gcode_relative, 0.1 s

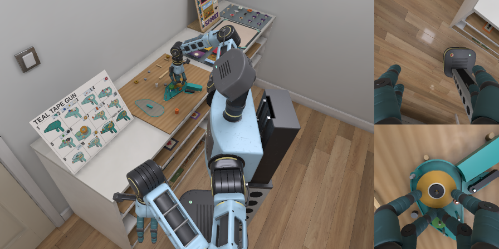R 272 -606 49, 0 0 -100, -67 75 0, 46, tips 18 -31 131, 19 31 131, -19 5 132, -19 -5 131. L 302 329 297, 0 0 -100, 0 -100 0, 112, tips 19 66 131, 19 -66 131, -19 -66 131, -19 66 131. Base. Camera 227 640 1064, -2 -66 -75, -100 -3 6

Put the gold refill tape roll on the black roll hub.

T1 G91 G1 X0.0 Y0.0 Z0.0 A0.0 B0.0 C0.0 S46.2
T1 M100 (thumb) 0.0 -6.5 0.5
T1 M100 (index) 0.0 9.0 1.0
T1 M100 (middle) 0.0 19.6 2.9
T1 M100 (ring) 0.0 -19.1 2.5
